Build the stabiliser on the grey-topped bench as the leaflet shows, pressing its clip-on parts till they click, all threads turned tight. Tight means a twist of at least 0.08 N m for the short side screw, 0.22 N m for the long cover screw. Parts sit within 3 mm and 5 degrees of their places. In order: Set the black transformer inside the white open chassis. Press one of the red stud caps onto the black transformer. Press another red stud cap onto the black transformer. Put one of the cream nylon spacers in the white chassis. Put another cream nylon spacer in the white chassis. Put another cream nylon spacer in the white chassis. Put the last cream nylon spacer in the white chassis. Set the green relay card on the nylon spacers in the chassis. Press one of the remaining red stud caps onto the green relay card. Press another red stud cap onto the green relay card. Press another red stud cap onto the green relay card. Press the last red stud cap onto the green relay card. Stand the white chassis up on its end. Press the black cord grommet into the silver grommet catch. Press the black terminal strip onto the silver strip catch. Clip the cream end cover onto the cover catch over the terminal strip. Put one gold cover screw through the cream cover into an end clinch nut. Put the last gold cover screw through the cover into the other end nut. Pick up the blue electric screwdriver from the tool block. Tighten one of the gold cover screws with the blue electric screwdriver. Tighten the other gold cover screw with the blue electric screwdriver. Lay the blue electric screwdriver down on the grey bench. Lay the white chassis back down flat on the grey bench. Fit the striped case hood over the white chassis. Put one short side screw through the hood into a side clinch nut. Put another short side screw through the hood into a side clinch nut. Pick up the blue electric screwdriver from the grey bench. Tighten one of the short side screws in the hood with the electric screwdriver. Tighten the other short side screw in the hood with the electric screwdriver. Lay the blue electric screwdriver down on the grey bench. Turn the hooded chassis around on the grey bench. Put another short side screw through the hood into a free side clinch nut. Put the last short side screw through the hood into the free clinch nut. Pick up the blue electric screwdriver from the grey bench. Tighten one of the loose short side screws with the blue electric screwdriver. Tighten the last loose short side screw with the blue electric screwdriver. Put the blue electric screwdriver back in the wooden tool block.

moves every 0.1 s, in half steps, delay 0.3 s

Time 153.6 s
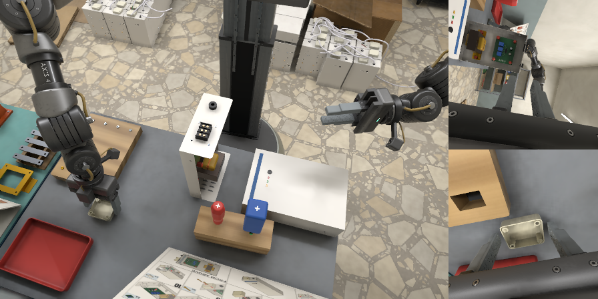C560 R416695317494597476597500475079e403590380 L557633350401501489500400499026e661585390

R501500502500500500460
R500502500500500500460
R499502498500500500460
R500502500500500500460
R500500500500500500490
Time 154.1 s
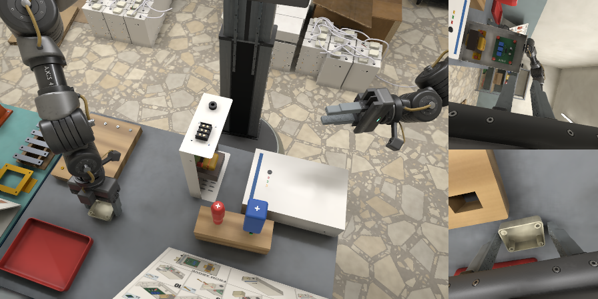C560 R416696316494597476597500475075e405592380 L557633350401501489500400499026e661585390

R500500500500500500490
R500500500500500500490
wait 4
R498472501e490474500 L474490498500504500540
R504442502497498499500e475452502 L446478495500510500540
R521420505484490491500e437440528 L421466493500514500540
